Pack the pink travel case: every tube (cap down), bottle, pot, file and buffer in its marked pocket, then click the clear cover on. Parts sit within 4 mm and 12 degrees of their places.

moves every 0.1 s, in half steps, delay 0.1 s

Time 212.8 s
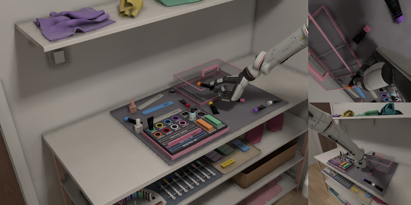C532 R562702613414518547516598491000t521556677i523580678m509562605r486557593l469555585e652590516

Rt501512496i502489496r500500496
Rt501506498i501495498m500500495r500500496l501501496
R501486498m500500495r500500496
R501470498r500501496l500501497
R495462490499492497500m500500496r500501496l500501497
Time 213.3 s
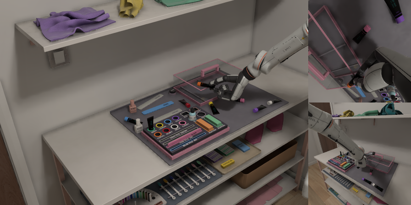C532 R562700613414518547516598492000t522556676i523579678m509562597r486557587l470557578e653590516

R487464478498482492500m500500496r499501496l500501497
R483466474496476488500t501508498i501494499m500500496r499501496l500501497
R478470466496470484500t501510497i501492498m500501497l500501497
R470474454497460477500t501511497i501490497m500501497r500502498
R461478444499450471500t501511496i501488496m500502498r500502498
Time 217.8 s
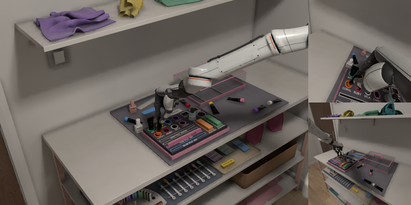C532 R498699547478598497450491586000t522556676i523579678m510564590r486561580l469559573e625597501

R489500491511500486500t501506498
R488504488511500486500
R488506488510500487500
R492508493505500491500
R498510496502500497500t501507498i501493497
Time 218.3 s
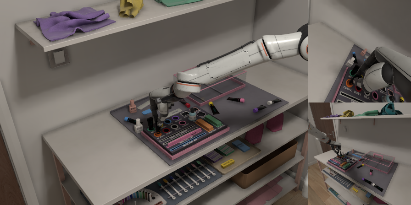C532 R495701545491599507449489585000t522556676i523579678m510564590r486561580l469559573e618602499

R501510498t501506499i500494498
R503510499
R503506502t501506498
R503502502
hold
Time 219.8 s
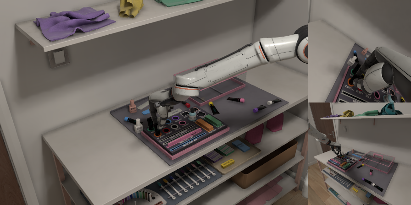C532 R495704544492599507449489585000t522552677i522583678m510564591r486560581l468559574e616603499

Rm499499506r500499505l500499505
Rt500499500r500500503l500500504
Rm500498505r500500503
R503494499m500498506l501500502
R503476499m500499505r500500503l501500502
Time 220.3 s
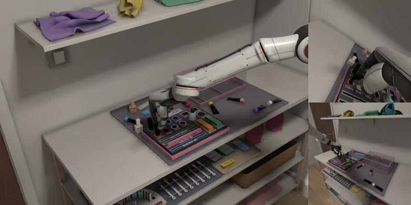C532 R495704544492599507449489585002t522550677i522584678m509561601r486559589l469557581e616603499

R502454501m500501503r500500503
R503448502l501499502
R503456502r500499502
R502474501r500499501
Rr500499501l501499501
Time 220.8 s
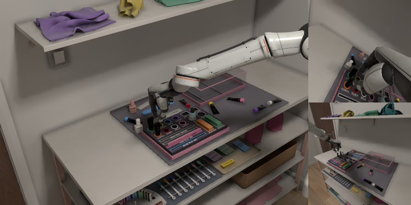C532 R495694544491599507449489585002t522549677i522584678m509562605r486558593l470556584e619601499

hold
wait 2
Rt500493502i499510502
Rt499474504i498531504
Rt499452502i498550501
Rt501449498i500550496
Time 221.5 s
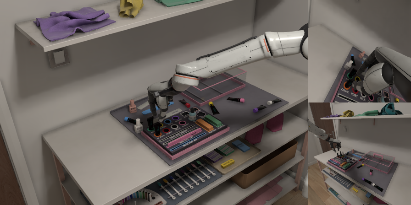C532 R495693544492599507449489585018t521540679i521597681m509562606r486557594l470555585e619601499

Rt501461495i501532494
Ri501514496
hold
hold
hold
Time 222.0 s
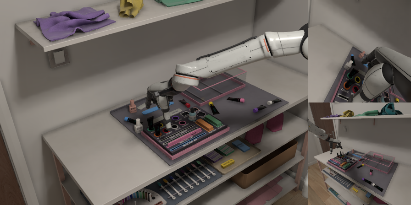C532 R495693544492599507449489585097t522485675i521646677m509562606r486557594l470555585e619601499

hold
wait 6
R503498502t500503501i500499500
R504500509t500512502i500494501
R503502518t500517501i500489500
R504506528498500499500t500514501i500493499
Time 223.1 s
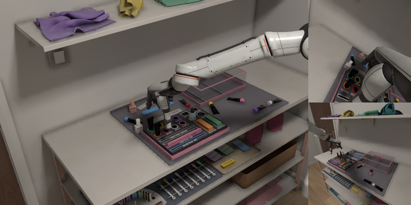C532 R495693545492599507449489585090t522489676i522639679m509562606r486557594l470555585e619601499

R504508535t500510500i500495498
R505510543498500499500t500511500i500494499
R505510545t500512500i500489500
R506510548498500499500t500511500i500488500
R505512550t500510499i500488500
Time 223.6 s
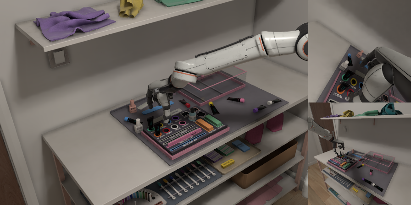C532 R496696555493600506449491585062t522511677i522625678m509562606r486557594l470555585e617603503

R505512550t500509495i500488492
R506512548500500500500t500509490i500488486
R508510549498500499500t501509483i502488480
R506512548t500504489i502491486
R503512549500500500500t501504490i501497493
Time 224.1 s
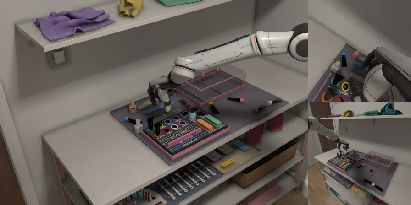C532 R497700568495600504448494585034t522527666i522603663m509562606r486557594l470555585e615606509

R505512550498500499500t501506494i499502501
R506512548t501509494i500499499m500500499r500500499l500500499
R506510548500500500500t500500498i500498500m499500500r500499500l500500501
R506512548501500498500t499497502i500500499m499500500l500500501
R505512550t500499500i500499500m500500501
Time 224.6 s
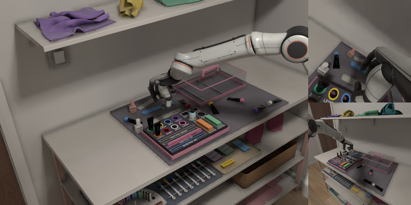C532 R498704581496600503448496585023t523536654i524599656m509562605r486557593l470555584e612610515

R505512550498500499500
R505510550r500501500l500500499
R506512548
R504512547500502500500
R504512547
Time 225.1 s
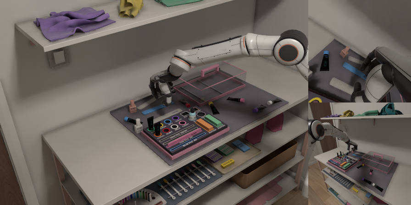C532 R499708594498600501448498585024t523535654i524598656m509562606r486557594l469555585e610616522

R504510547498500499500l501500500
R505510545
R504510540500500500500
R504508533
R503504525500500500500
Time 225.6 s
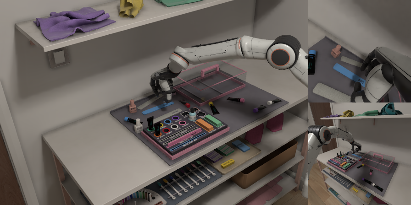C532 R499712607500600500448500586024t523535654i524598656m509562606r486557594l470555585e607623529

R504504521
R503502514
R503500507
hold
hold
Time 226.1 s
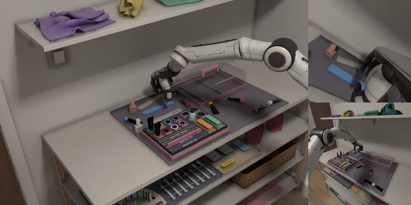C532 R500713612500600499448500586024t523535654i524598656m509562606r486557594l470555585e606626531

hold
hold
hold
R501498498
R499498497
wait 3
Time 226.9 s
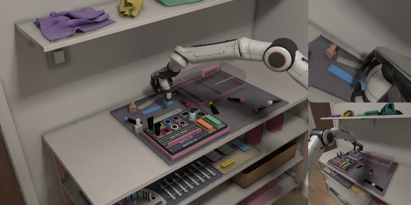C532 R499713611500600500448500586024t523535654i524598656m509562606r486557594l470555585e606626531

R491520492500498500500
R478542487
R479554488500498500500
R490550494
R499542497
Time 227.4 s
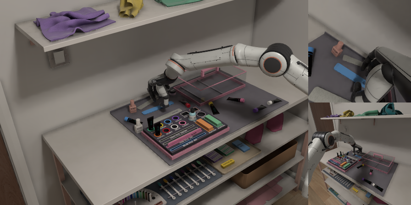C532 R496722609500600500447500585024t523535654i524598656m509562606r486557594l470555585e603631532

R501532498
R502516501
hold
Ri500501501
hold
Rt501503500i500499501
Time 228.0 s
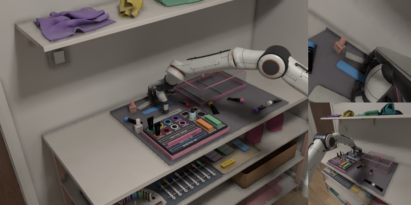C532 R495728609499600500447500585023t523535654i524597655m509562606r486557594l470555585e602633532

Rt501506500i500496501
hold
Ri500496501
Ri500496501
Ri501496501
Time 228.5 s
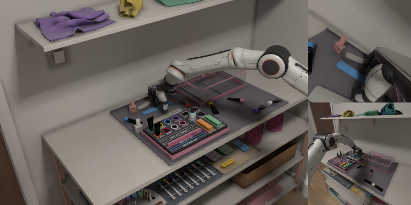C532 R495728610499600500447499585015t524541654i524593656m509562606r486557594l470555585e602633532

Rt500502500i501495500
Rt500503500i500495500
Rt500503500i500496500
Rt500503500i500496501
Rt500499500i500500501
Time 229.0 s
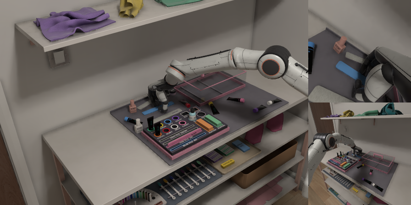C532 R495728610499600500447500585010t524543654i525587656m509562606r486557594l470555585e602633532

Rt500501499i500499499m500500499r500500499
Rt500504498i500496498m500500496r500500496l500500497
Rt501508498i501492498m500499495l501500496
R504502498i501493498m500500495r500500496l501501496
Rm500500495r500500496l501501496
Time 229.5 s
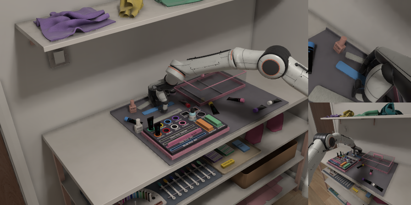C532 R495728609499600500447500585009t525544655i525587656m509561601r486557590l470556581e602633532

Ri501493497m500500495r500500496
Rt500507497m500500496r500501496l500501497
Rm500500496r500501496l500501497
R504500498m500500496r499501496l500501497
R504486498m500500496r499501496l500501497
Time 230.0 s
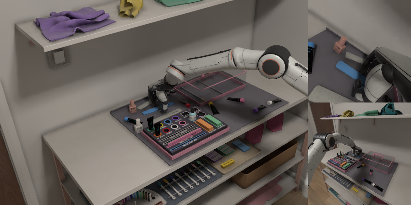C532 R495728609499600500447500585009t525544655i525587656m509561594r486558584l470558576e602633532

R505466499
R517436506500504500500m500502498r500502498l500501498
R536416515500510500500
R548408517500516500500
R554410519499518497500m500501499r499502499
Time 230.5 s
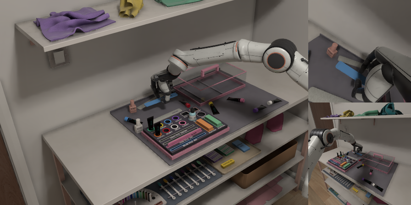C532 R500714611499600500452499588010t525544655i525587656m509563590r486560580l469559573e605627531

R558412521499518497500
R563416524498522499500
R572428527499528497500
R583442529499534497500
R593462533499540497500
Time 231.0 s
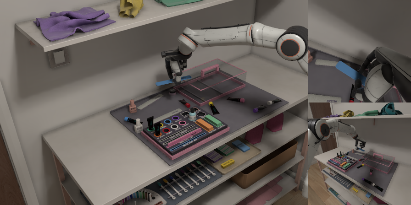C532 R517692618499600500472500596010t525544655i525587656m509564589r485561580l469559573e615614528

R599476537499544497500
R598490538499546497500
R599496537499546497500
R601500538498546496500
R601500538498548496500
